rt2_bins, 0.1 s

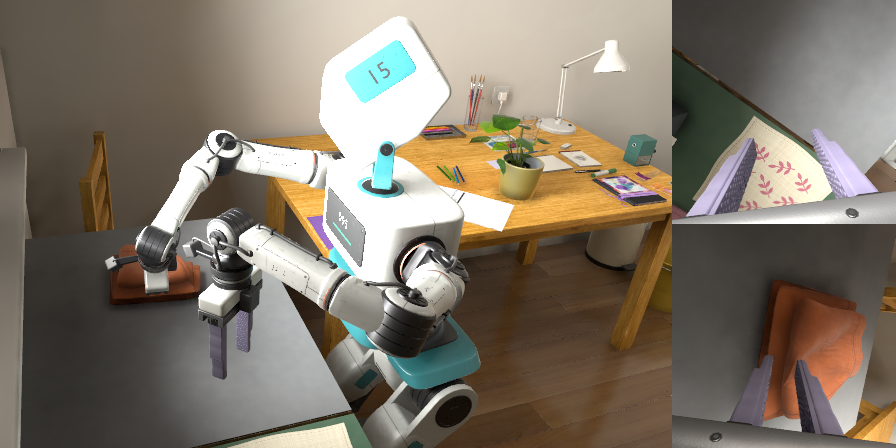R 521 -204 844, -5 -62 -78, -7 -78 63, 28. L 448 229 958, 0 0 -100, -71 -70 0, 69. Base. Camera 670 1104 1739, -36 -80 -49, -92 37 8

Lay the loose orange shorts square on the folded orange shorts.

0 129 132 132 133 128 128 199 128 128 128 128 128 128 117 128 128 128
